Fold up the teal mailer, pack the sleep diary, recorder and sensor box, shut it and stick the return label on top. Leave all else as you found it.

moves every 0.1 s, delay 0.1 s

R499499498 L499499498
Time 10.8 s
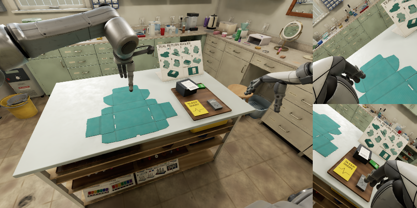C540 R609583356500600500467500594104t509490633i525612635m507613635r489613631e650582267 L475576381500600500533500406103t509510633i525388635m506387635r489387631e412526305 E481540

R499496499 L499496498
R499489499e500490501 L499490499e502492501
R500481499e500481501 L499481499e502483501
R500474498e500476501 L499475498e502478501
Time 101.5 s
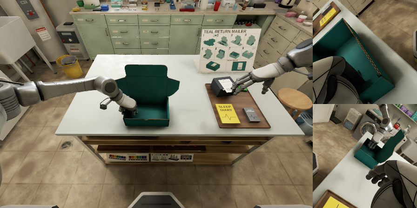C550 R619612363498600500400498505104t508481629i525620630m506621631r488621627e644529287 L463656360477597508403477501008t517463633i523438634m506438633r488438631e386573311 E500550

Rt500501500 Lt499506501i500493501m500494501r500493500
L498499498t499508500i501489501m500492501r500491500
L497481499t499507500i501492501m500494501
L497456500t499503501i501497501m500497502
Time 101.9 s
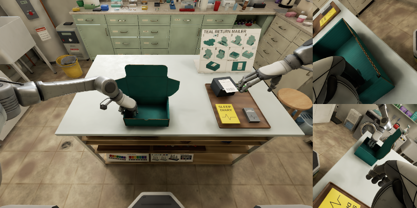C550 R622612364498600500400498504104t508482628i525620630m506621631r488621627e644529288 L463656360477597508403476500022t515469633i524429635m506431634r488430631e385571311 E500550

L492441498500498498500m500499501
L485442495500494496500
L474456491501487493500
L463472487502479489500
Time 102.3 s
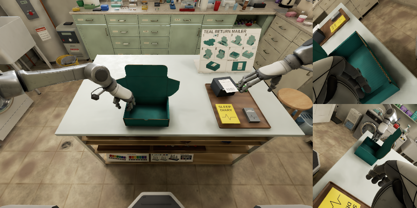C550 R622612364498600500400498504104t508482628i525620630m506621631r488621627e643529288 L459634359480598508402480494026t515471635i525428635m506429635r488428631e375559305 E500550

L455484484502474487500
L453489482502473486500
L453492481502473486500
L453493481502473485500
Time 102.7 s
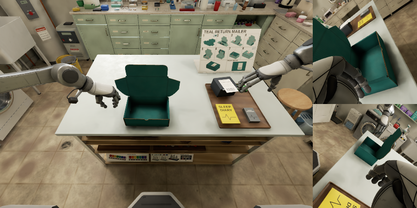C550 R622612364498600500400498504104t508482628i525620630m506621631r488621627e644529288 L442627353495600507409499459026t515471635i525428635m506429635r488428631e359553282 E500550

L453493482503473485500
L454493482503473486500
L459494483502476488500
L466495486502481490500
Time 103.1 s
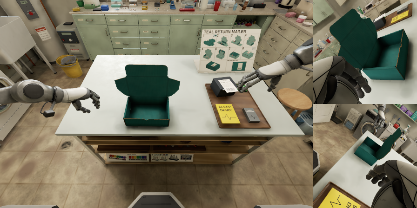C550 R622612364498600500400498504104t508482628i525620630m506621631r488621627e644529289 L424624346512598512432517429026t515471635i525428635m506429635r488428631e351545258 E500550

L470496488502483491500
L476498490501486493500
L486500494
L495500498501498499500
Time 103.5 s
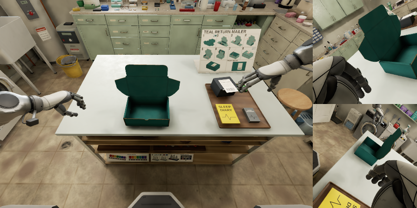C550 R622612364498600500400498504104t508482628i525620630m506621631r488621627e644529289 L413622342520596517452525416026t515471635i525428635m506429635r488428631e349543247 E500550

L499500499
hold
hold
hold
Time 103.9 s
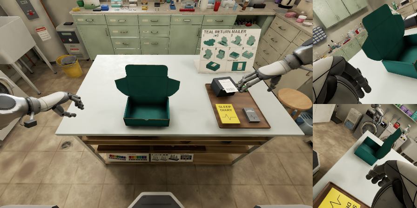C550 R622612364498600500400498504104t508482628i525620630m506621631r488621627e644529289 L413622342520596518452526416026t515471635i525428635m506429635r488428631e349544246 E500550

hold
L500499497
R499499499
hold
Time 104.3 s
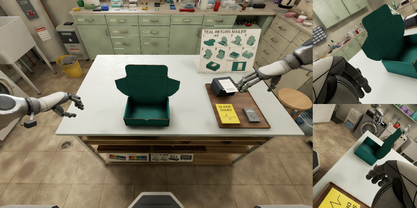C550 R622612364498600500400498504104t508482628i525620630m506621631r488621627e644529289 L413622342520596518452526416026t515471635i525428635m506429635r488428631e349543246 E500550

hold
hold
B503499500
B511497499
B521494498
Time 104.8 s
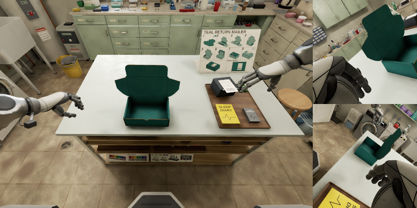C550 R622611365498600500400498504104t508482628i525620630m506621631r488621627e644529290 L413622342520596518452526416026t515471635i525428635m506429635r488428631e349544247 E500550

R501501502 B524493498
B518495498
hold
hold
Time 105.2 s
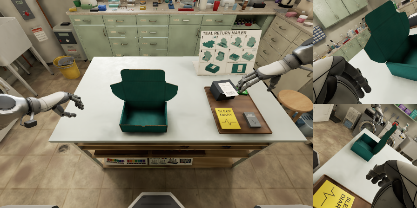C550 R621613363498600499400498504104t508482628i525620630m506621631r488621627e643529286 L413623341520596517452525416026t515471635i525428635m506429635r488428631e348543243 E500550

hold
R499498497
hold
hold
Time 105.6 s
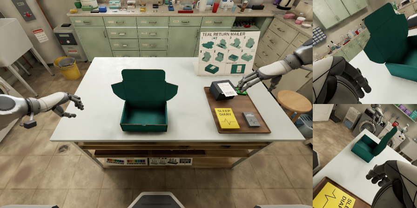C550 R622612365498600500400498504104t508482628i525620630m506621631r488621627e644529289 L413622342520596518452526416026t515471635i525428635m506429635r488428631e349544247 E500550

L500499500
hold
hold
hold
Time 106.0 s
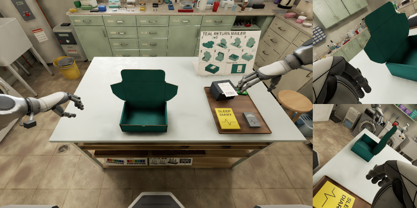C550 R622612364498600500400498504104t508482628i525620630m506621631r488621627e644529289 L413622342520596518452526416026t515471635i525428635m506429635r488428631e349543246 E500550

E498500
E482501
E456502
E433503
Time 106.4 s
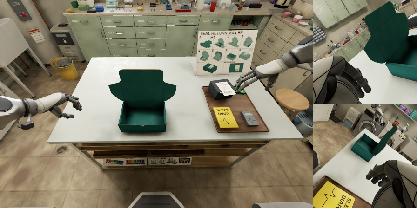C550 R614612371498600500400498498104t508482628i525620630m506621631r488621627e640529297 L406622336519596519457526413026t515471635i525428635m506429635r488428631e349543236 E496550

E428503
E445502
hold
hold
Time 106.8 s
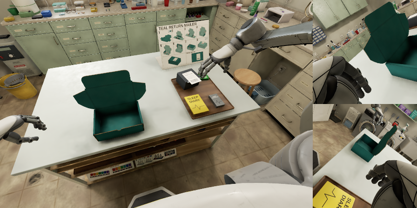C551 R575612394498600499404498473104t508482628i525620630m506621631r488621627e619529329 L383622308514596523480526405026t515471635i525428635m506429635r488428631e352543198 E482551

hold
hold
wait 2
R491515489t500501501i500501500m500499501
R481531480t500504503i500497502m500496503r500496503
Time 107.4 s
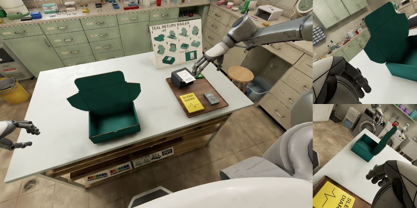C551 R572612395498600500404498472104t508482628i525620630m506621631r488621627e618529331 L382622307513596524482526405026t515471635i525428635m506429635r488428631e353543195 E481551

R477539475t501505503i500496503m500495503
R478537476i500497502m500499501r500496503
R482531479t500508502i500496501m500497500
R486523484t500501500i500498501m500499500
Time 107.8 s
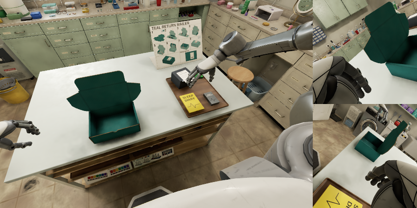C551 R563628386499600499404498472104t508487631i525617632m506617633r488617630e619534331 L382622307513596524482526405026t515471635i525428635m506429635r488428631e353543195 E481551

R493512490t500503500i500497501m500498500r500499500
Rt499508501i500494502m500497501
Rt499515502i499491502m500495501
R500499499t499511502
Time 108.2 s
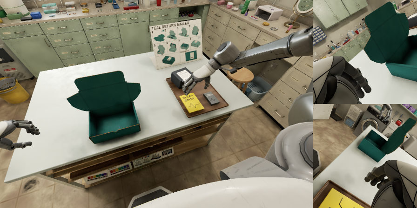C551 R560632383498600499404498472102t509494633i525611634m506614634r488616630e619535331 L382622307513596524482526405026t515471635i525428635m506429635r488428631e353543195 E481551

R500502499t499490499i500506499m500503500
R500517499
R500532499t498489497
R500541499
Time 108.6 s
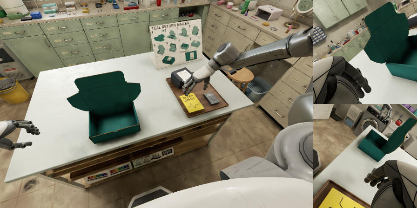C551 R560637383498600499404498472104t509488633i525615634m506615634r488616630e617540333 L382622307513596524482526405026t515471635i525428635m506429635r488428631e353543196 E481551

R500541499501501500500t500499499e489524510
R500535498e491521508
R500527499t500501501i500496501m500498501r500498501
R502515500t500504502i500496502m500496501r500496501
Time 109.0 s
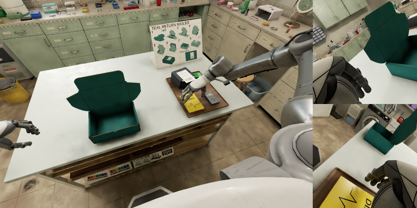C551 R560653382498600499404498472104t508487631i525615634m506616634r488616630e614549336 L382622307513596524482526405026t515471635i525428635m506429635r488428631e353543195 E481551

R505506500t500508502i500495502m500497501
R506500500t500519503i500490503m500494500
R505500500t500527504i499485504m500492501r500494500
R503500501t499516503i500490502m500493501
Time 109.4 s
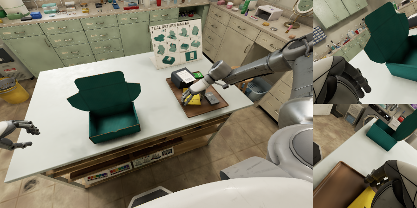C551 R562656383498600500404498472095t510497634i525606637m506611635r489612631e614550336 L382622307513596524482526405026t515471635i525428635m506429635r488428631e353543195 E481551

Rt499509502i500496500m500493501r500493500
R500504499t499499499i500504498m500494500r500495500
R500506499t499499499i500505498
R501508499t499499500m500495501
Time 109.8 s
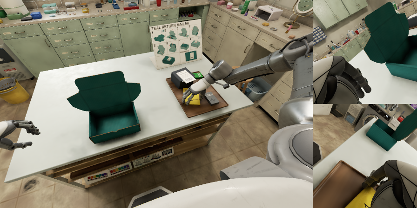C551 R562656384498600500404498473090t510499635i524601637m506611634r489604631e614551336 L382622307514596524482526405026t515471635i525428635m506429635r488428631e353543196 E481551

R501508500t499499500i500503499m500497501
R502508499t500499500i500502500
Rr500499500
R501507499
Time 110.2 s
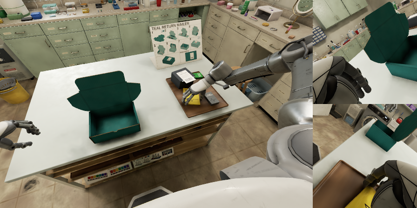C550 R562657384496600500404496472096t510496635i524605636m507611633r489603631e615552336 L382622307514596524482526405026t515471635i525428635m506429635r488428631e353544196 E481551

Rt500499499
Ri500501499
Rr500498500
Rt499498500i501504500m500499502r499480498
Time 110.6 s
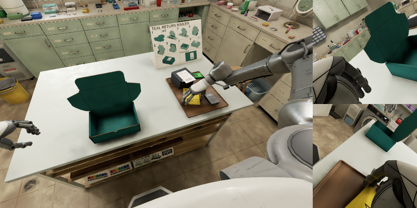C550 R562657384495600500404495472097t510495634i524605636m507610633r489602631e615552336 L382622307514596524482526405026t515471635i525428635m506429635r488428631e353544196 E481551

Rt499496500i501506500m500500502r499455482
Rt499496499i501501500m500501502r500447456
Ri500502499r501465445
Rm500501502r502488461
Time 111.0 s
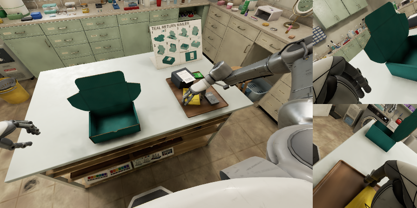C550 R562657384495600500404495472102t509491633i525607636m507611633r488548599e615552336 L382622307514596524482526405026t515471635i525428635m506429635r488428631e353544196 E481551

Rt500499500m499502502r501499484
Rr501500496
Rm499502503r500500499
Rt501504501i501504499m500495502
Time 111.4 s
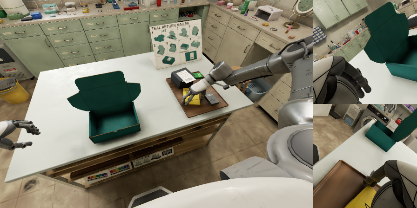C550 R562657384495600500404495472104t509490633i525607636m507611634r489543572e615552336 L382622307514596524482526405026t515471635i525428635m506429635r488428631e353544196 E481551

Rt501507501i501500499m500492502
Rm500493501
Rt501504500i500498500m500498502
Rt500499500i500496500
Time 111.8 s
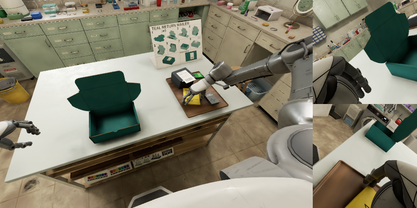C550 R562657384495600500404495472097t510495634i526607636m507610634r489544571e615552336 L382622307514596524482526405026t515471635i525428635m506429635r488428631e353543196 E481551

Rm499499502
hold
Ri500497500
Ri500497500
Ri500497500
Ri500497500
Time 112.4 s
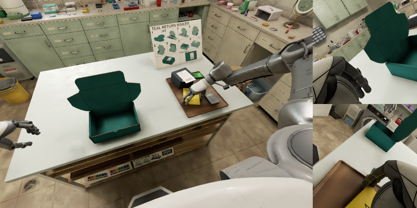C550 R562657384495600500404495472095t509494634i526599636m507610634r489544571e615552336 L382622307514596524482526405026t515471635i525428635m506429635r488428631e353543196 E481551

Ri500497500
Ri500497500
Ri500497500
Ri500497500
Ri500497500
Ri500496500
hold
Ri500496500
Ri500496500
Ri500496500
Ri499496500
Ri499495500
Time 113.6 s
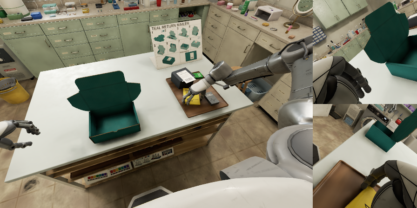C550 R562657384495600500404495472089t509494634i526589636m507610634r489544571e615552336 L382622307514596524482526405026t515471635i525428635m506429635r488428631e353543196 E481551

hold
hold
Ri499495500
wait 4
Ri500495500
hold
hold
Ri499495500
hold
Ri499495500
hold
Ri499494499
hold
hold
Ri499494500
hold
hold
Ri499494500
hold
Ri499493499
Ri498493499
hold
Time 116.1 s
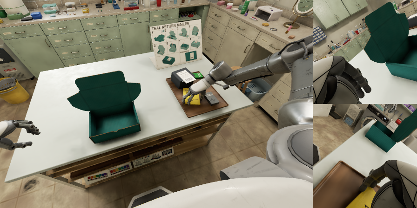C550 R562657384495600500404495472086t509494634i527584636m506609634r489544571e615552336 L382622307514596524482526405026t515471635i525428635m506429635r488428631e353544196 E481551

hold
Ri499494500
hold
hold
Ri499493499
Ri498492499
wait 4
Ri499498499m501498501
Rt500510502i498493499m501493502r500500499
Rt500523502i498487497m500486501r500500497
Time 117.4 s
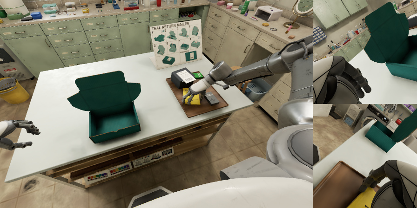C550 R562657384495600500404495472085t509495634i527583635m506609634r489544571e615552336 L382622307514596524482526405026t515471635i525428635m506429635r488428631e353543196 E481551

Rt501533501i497482497m500482501r500500497
R502497500501502496500t500526501i498490499m500485501
R502484500502504496500t499509502i499511504m501493502r500500501
R500475503504509498500t498492499i501529502m501501501r500500503
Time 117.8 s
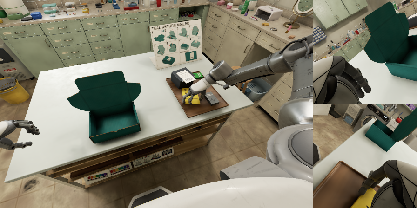C551 R562654383498600501403498475067t511508636i526577636m506604635r489544569e616549335 L382622307514596524482526405026t515471635i525428635m506429635r488428631e353543195 E481551

R498473504506515499500t497482497i500532499m501508500
R497477506507518499500
R497480510508518500500i499511498
R497482513508518500500
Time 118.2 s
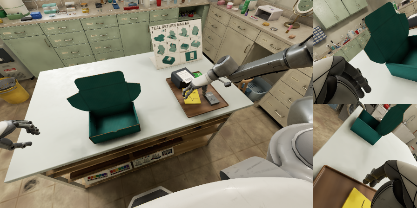C551 R561645387500599510400500498104t509491633i526610635m507612635r489544571e622541329 L382622307513596524482526405026t515471635i525428635m506429635r488428631e353543196 E481551

R497483514507518500500m500501500
R498488509505512500500
R499494503503505500500
hold
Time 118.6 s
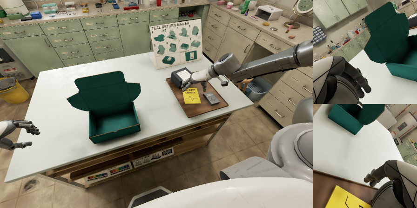C551 R560640391503598517401500516104t509490633i526612635m507613635r489544571e624538326 L382622307514596524482526405026t515471635i525428635m506429635r488428631e353543195 E481551

hold
hold
hold
R500512506500498501500
R500525512500496502500
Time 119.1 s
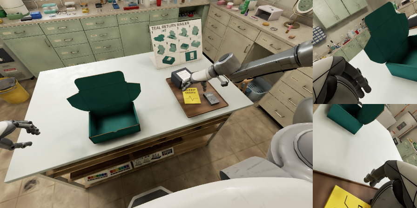C551 R560641393502598518401500515104t509490633i526612635m507613635r489544571e624540327 L382622307513596524482526405026t515471635i525428635m506429635r488428631e353543196 E481551

R501532512500495502500
R501530509501496502500
R501524503501497502500
R501518499501497501500
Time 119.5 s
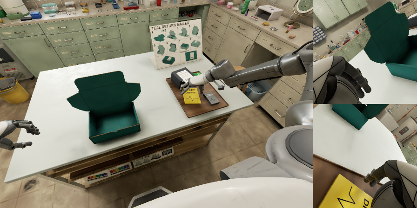C551 R560654396498598517400497509104t509490633i526612635m507613635r489544571e621552330 L382622307513596524482526405026t515471635i525428635m506429635r488428631e353543195 E481551

R500511499
R500507499
R500504499
R500503499
